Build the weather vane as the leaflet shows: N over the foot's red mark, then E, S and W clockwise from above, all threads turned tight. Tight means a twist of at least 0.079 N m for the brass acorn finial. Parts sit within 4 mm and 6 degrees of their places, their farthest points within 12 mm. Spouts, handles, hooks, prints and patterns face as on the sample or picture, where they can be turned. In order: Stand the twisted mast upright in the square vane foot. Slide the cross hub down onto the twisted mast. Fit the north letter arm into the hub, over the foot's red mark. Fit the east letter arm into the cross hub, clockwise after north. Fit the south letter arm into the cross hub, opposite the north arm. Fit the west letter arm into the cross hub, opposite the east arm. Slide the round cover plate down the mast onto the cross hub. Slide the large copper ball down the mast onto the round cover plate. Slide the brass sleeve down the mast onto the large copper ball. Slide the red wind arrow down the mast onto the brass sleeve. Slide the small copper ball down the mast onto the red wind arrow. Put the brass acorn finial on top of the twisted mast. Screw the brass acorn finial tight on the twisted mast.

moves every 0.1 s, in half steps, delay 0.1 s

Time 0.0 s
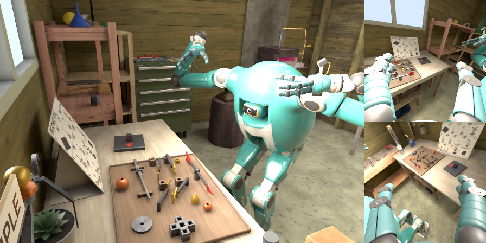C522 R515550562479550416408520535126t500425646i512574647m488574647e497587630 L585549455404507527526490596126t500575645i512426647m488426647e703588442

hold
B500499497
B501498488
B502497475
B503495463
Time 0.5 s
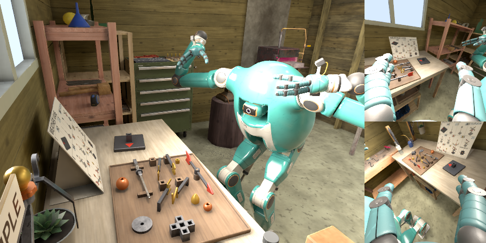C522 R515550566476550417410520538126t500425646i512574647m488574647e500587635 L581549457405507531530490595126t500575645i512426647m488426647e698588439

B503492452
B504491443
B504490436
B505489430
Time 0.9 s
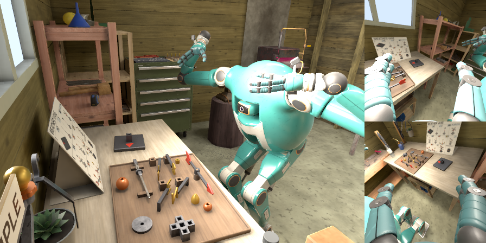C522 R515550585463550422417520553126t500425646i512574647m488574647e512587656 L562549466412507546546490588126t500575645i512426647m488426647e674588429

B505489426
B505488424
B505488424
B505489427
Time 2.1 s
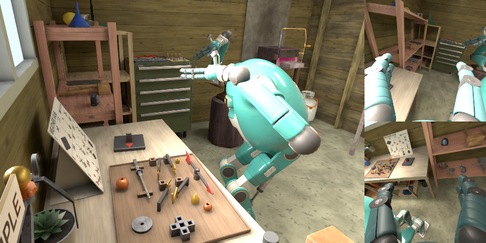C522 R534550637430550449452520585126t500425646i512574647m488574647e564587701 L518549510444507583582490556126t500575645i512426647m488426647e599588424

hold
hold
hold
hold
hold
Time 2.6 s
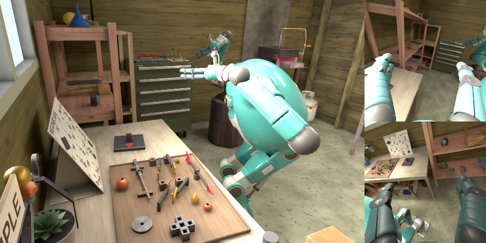C522 R534550637430550449452520585126t500425646i512574647m488574647e564587701 L518549510444507583582490556126t500575645i512426647m488426647e599588424

R500504500 L500504500
R498514500e490514497 L496518500500500498500e498512500
R498530500e484528498 L492536501500500496500e496526500
R498544500500500498500e481540496 L490552499499500494500e498538500
R500550500e481546494 L488558499499500494500e500540502
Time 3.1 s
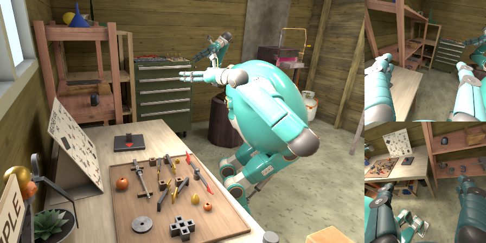C522 R533555637430550449452520585126t500425646i512574647m488574647e561593700 L517555510444508583582488556126t500575645i512426647m488426647e599593424

R500540500e485540496 L490550501e500534500
R500536500e490534499 L492544501500500496500e498532500
R500536500e490534499 L492544499502500496500e498532500
R500536500e488534499 L492542499502500496500e496532500
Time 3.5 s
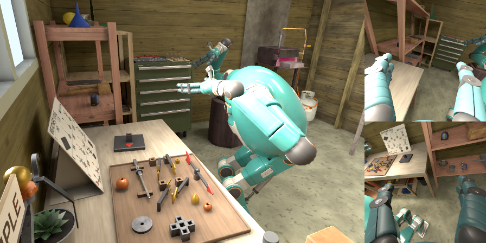C522 R533565637431551449452521585126t500425646i512574647m488574647e558601699 L515566510444510583581486556126t500575645i512426647m488426647e599601424

R500536500e488534499 L490544499500500496500e494534499
R500538500e488534499 L490546501500500496500e494534499
R500536500e486534500 L490548501500500496500e494536499
R502528500500500502500e486524502 L492538501500500496500e492532499
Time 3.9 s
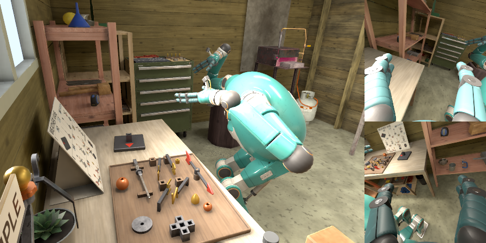C522 R533573637431551449452521585126t500425646i512574647m488574647e555609699 L513576510445512583581483556126t500575645i512426647m488426647e598608424

R502514500e488510501 L496520498e492520499
Re492500501
R502500500 L500500500
hold
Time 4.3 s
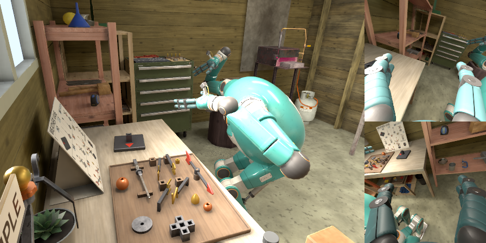C522 R533575637430550449452520585126t500425646i512574647m488574647e553610699 L512580510445513583581482556126t500575645i512426647m488426647e596611424

hold
hold
L500502500
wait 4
L495492494501500494500t500498500i500502500m500502500
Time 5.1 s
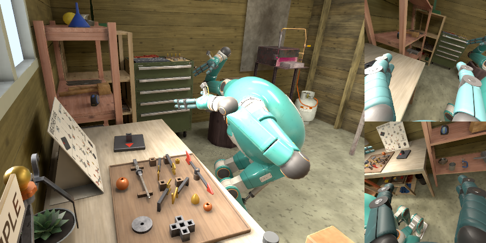C522 R534575637430550449452520585126t500425646i512574647m488574647e553610699 L512580510445513583581482556126t500575645i512426647m488426647e596611424

L491484487502498486500t500490500i500510500m500510500
L485488477505496473500t500488500i500512500m500512500
L478496466508494461500t500489500i500511500m500511500
L471502457509490451500t500492500i500511500m500511500
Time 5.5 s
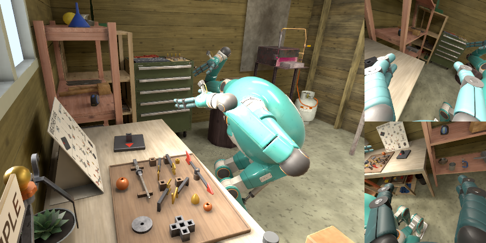C522 R534575637430550449452520585126t500425646i512574647m488574647e553610699 L510578506446519582576468557112t500565646i512436647m488436647e595605423

L467506451508486445500t500493500i500511500m500511500
Re500502500 L466508449510484443500t500494500i500511500m500511500e490442497
L464510448510482441500t500494500i500511500m500511500
L464514448508478441500t500494500i500511500m500511500
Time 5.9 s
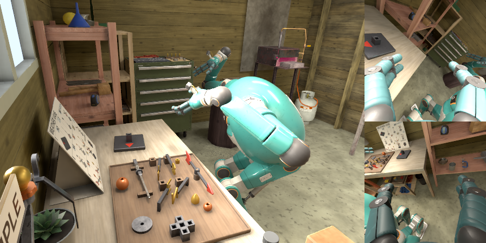C522 R534575637430550449452520585126t500425646i512574647m488574647e553610699 L503580495449535578549437560091t500557646i512449647m488449647e592593422

L464514448508476443500t500493500i500511500m500511500
L464514448508474445500t500492500i500511500m500511500
L464514448506472445500t500491500i500512500m500512500
L464516450504468445500t500491500i500512500m500512500
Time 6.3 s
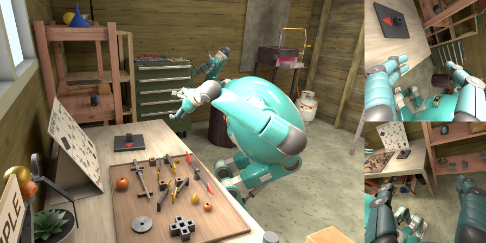C522 R534575637430550449452520585126t500425646i512574647m488574647e553610699 L495583483454552572506421561070t500549646i512461647m488461647e585584422

L464518450504466447500t500491500i500511500m500511500
L464518448503464449500t500491500i500506500m500506500
L464518450503464449500t500489500i500504500m500504500
L464518450501462450500t500488500
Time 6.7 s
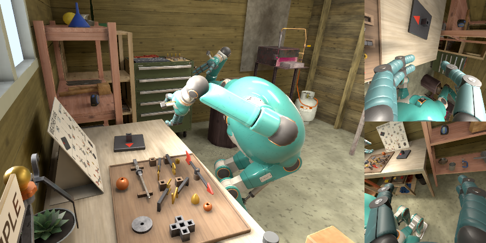C522 R534575637430550449452520585126t500425646i512574647m488574647e553610699 L487587472461567563460426554049t500538646i512472647m488472647e576577424

L464520450499460452500t500492498i500507498m500507498
L464522450497456456500t500497500i500501500m500501500
L464524450497456456500t500498500
L464522450495454458500
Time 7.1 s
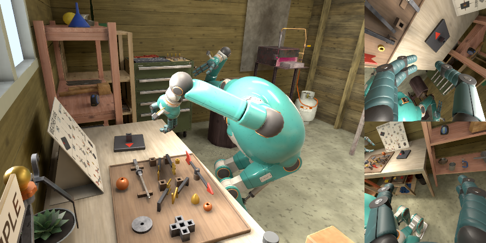C522 R534575637430550449452520585126t500425646i512574647m488574647e553610699 L479592460470580552422448535036t500529645i512476646m488476646e565572428

L464524450494452460500
L464526450494452460500i500499500m500499500
L464528450492450463500
L464532450490450465500
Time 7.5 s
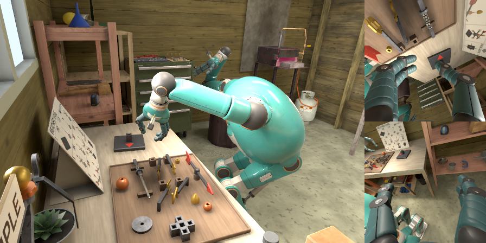C522 R534575637430550449452520585126t500425646i512574647m488574647e553610699 L472598449480590540403476505036t500528646i512474647m488474647e552569434

L467534451489452469500
L469536459489458475500e445504532
L476536466490464481500
L485536477493476487500
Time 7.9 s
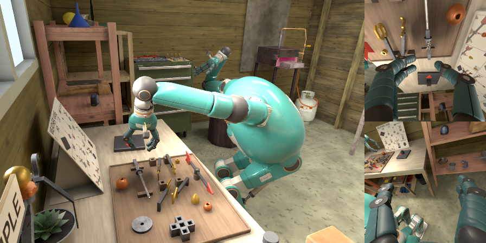C522 R534575637430550449452520585126t500425646i512574647m488574647e553610699 L465605438489596527404497472037t500528646i512474647m488474647e541569441

L493530489495488494500
L498518496
L500506498
hold
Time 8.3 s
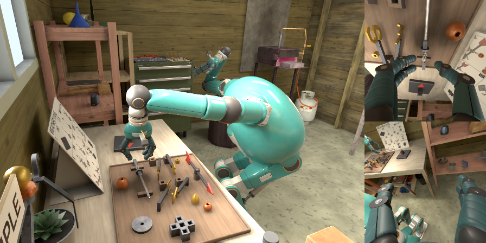C522 R534575637430550449452520585126t500425646i512574647m488574647e553610699 L464611436491597524407500464037t500528646i512474647m488474647e540569441

hold
L500508500
L498516502
L498528502
L498538500
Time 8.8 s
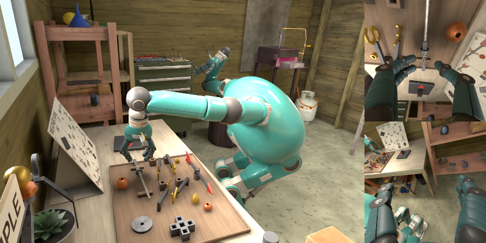C522 R534575637430550449452520585126t500425646i512574647m488574647e553610699 L463613436491597524407500464037t500528646i512474647m488474647e540570440

L500542500
L500540500
L500536500
L500532500
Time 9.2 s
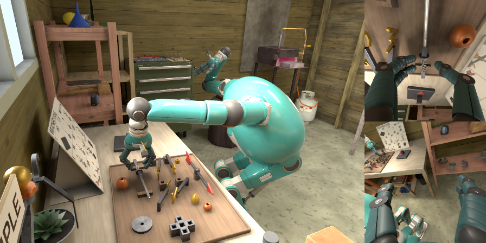C522 R534575637430550449452520585126t500425646i512574647m488574647e553610699 L463622436491597524407500464037t500528646i512474647m488474647e541572439

L500524500
L500516500
L500508500
hold
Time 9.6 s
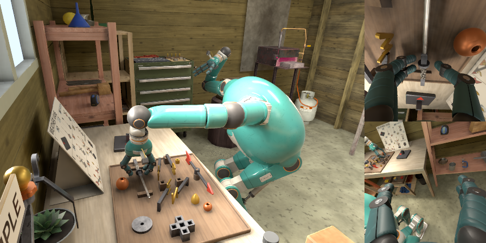C522 R534575637430550449452520585126t500425646i512574647m488574647e553610699 L463627436491597524407500464037t500528646i512474647m488474647e542573438

hold
Lt500495500i500505500m500505500
Lt500494500
Li500506500m500506500
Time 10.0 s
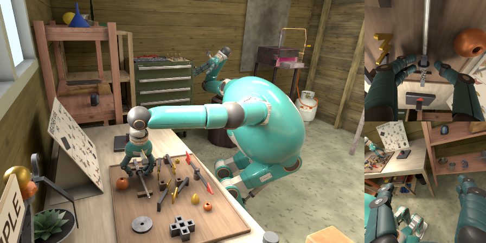C522 R534575637430550449452520585126t500425646i512574647m488574647e553610699 L463627436491597524407500464031t500524646i512477647m488477647e542573438

Lt500494500i500506500m500506500
Lt500494500i500506500m500506500
Lt500494500i500506500m500506500
Lt500494500i500506500m500506500
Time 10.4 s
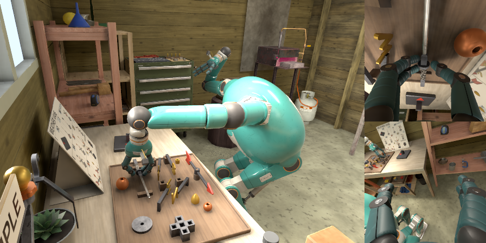C522 R534575637430550449452520585126t500425646i512574647m488574647e553610699 L463627436491597524407500464018t500518646i512483647m488483647e542573438

Lt500499500i500506500m500506500
Lt500493497i500505498m500505498
Lt500481491i500514494m500514494
Lt500469483i500522489m500522489
Lt500467480i500524487m500524487
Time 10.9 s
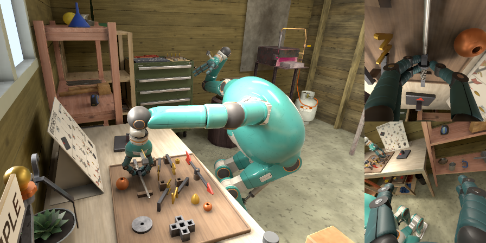C522 R534575637430550449452520585126t500425646i512574647m488574647e553610699 L463627436491597524407500464013t500515645i512486647m488486647e542573438

Lt500468481i500525487m500525487
Lm500526487
Lt500470482
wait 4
L500498500
hold
hold
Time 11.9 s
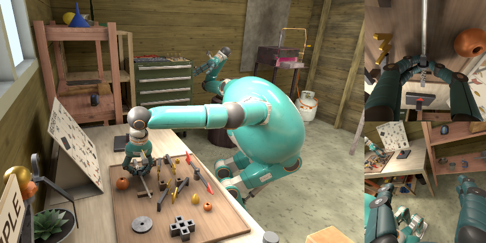C522 R534575637430550449452520585126t500425646i512574647m488574647e553610699 L463627436491597524407500464012t500514644i512486647m488485647e542573438

L500480500
L500464500
L500454500
L500448502500502498500
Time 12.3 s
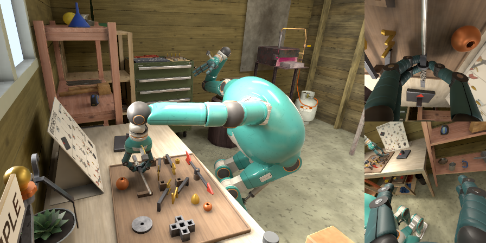C522 R534575637430550449452520585126t500425646i512574647m488574647e553610699 L463621436491597524407500464011t500514644i512486646m488485647e541572439

L497446512494510497500
L493448527483520496500
L487454544473530493500
L482460556465538492500e464480542
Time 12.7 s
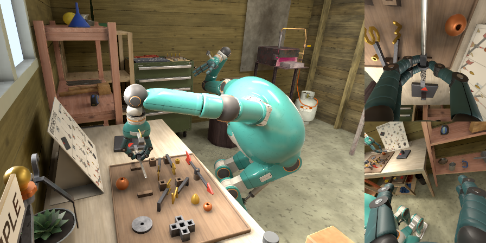C522 R534575637430550449452520585126t500425646i512574647m488574647e553610699 L462610441497599514403500478011t500514644i512486646m488485647e536567445

L481466562461542494500
L483470562460542498500
L485474562460544502500
L485478564460544504500
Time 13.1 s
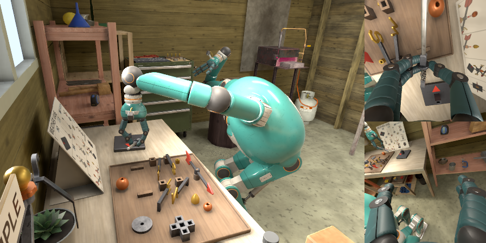C522 R534575637430550449452520585126t500425646i512574647m488574647e553610699 L458603454498599484401499510011t500514644i512486646m488485647e531562452

L483480562460542506500
L485480562463542510500t500470484i500526487e494488515
L486482560465542514500
L486484558465542516500
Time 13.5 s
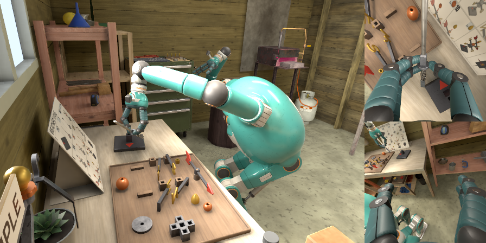C522 R534575637430550449452520585126t500425646i512574647m488574647e553610699 L454599467481589459409500542011t500514645i512486646m488485647e530559456

L486486558468542518500
L488488556470540521500
L490488553472540523500
L489490549475538525500
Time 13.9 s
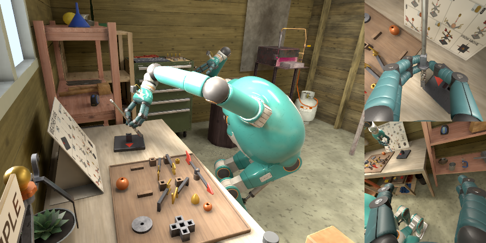C522 R534575637430550449452520585126t500425646i512574647m488574647e553610699 L451596479454573450427500568011t500514645i512486646m488485647e531556456

L487490550477538527500
L487492548479538526500e505508489
L489492545481536528500
L489494543485534528500
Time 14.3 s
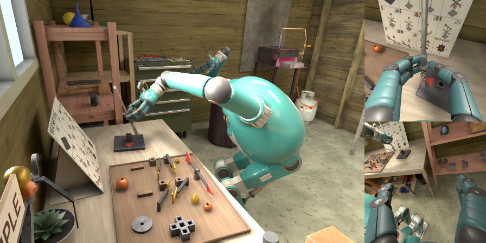C522 R534576637430550449452520585126t500425646i512574647m488574647e553610699 L447594490427553456449500586011t500514645i512486646m488485647e533557454

L489496543487534528500
L488498539487534528500
L490500533491528525500
L493500527494522521500
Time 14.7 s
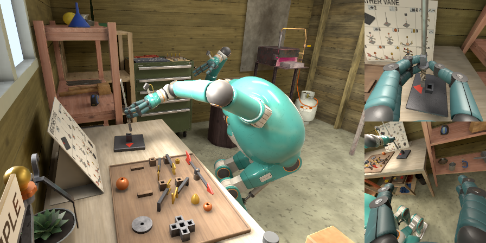C522 R534575637430550449452520585126t500425646i512574647m488574647e553610699 L445593499410533472471500596011t500514645i512486646m488485647e534559452

L496506519497516512500
L497512510499510506500
L498510504
hold
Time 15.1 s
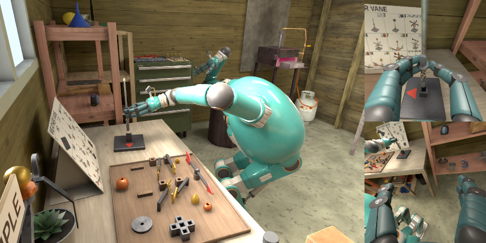C522 R534575637430550449452520585126t500425646i512574647m488574647e553610699 L444595502406527480479500598011t500514645i512486646m488485647e534560451

hold
hold
L502502502498500500500
L502506504
L503514506498500500500t500471483m500527486
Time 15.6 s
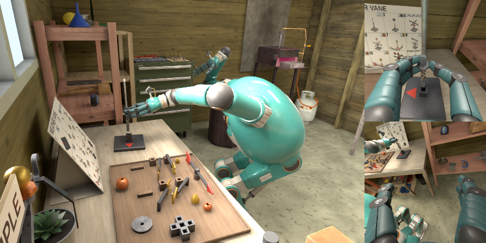C522 R534575637430550449452520585126t500425646i512574647m488574647e553610699 L444595502406526479479501598011t500514645i512486646m488485647e533561451

L501518506498500500500
L500518504
L500514500
L500512500
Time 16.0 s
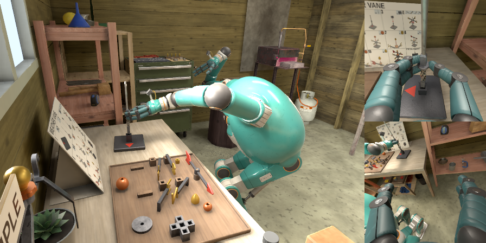C522 R534575637430550449452520585126t500425646i512574647m488574647e553610699 L444599503406526479479502598011t500514645i512486646m488486647e532561452

L500510500
L500506500
L502506500
hold
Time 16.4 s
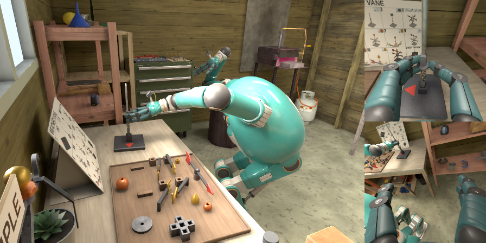C522 R534575637430550449452520585126t500425646i512574647m488574647e553610699 L444600503406526479479501598011t500514645i512486646m488486646e532561452

hold
hold
L500510498500502498500
L500514498e499510494
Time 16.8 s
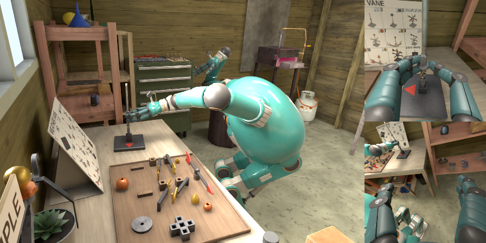C522 R534575637430550449452520585126t500425646i512574647m488574647e553610699 L444600503406525479479502598011t500514645i512486646m488486646e532562452

L500518498500502498500
L500522498
L500526498500502496500
L500532498
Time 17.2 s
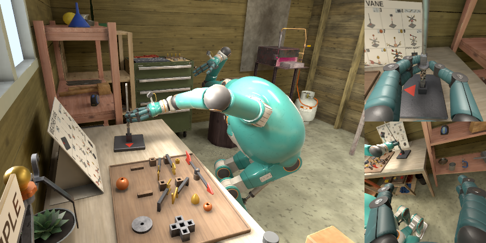C522 R534575637430550449452520585126t500425646i512574647m488574647e553610699 L444601503405524480480502598011t500514645i512486646m488486646e531563452

L500536496499502494500t500469482i500525488m500525488
L500540496
L498538496501502494500
L500542496
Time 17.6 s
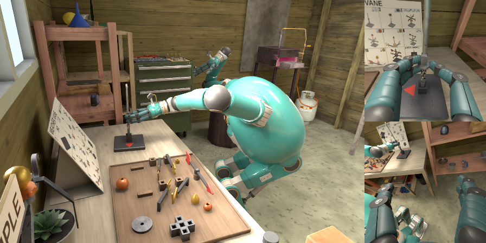C522 R534575637430550449452520585126t500425646i512574647m488574647e553610699 L444602504405523481481502598011t500515645i512487646m488486646e531563452

L500546496501502492500
L500550496499504490500
L499554494
L499556494
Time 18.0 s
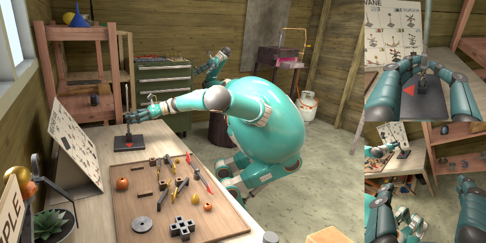C522 R534575637430550449452520585126t500425646i512574647m488574647e553610699 L444603504404523482482502598011t500515645i512487646m488486646e531564451

L500556496501502490500
L500554496501504490500
L496500498500500500500
hold
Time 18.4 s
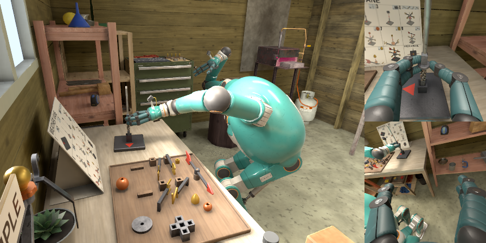C522 R534575637430550449452520585126t500425646i512574647m488574647e553610699 L444604503404523483483502598012t500515645i512487646m488487646e531564451

hold
hold
hold
hold
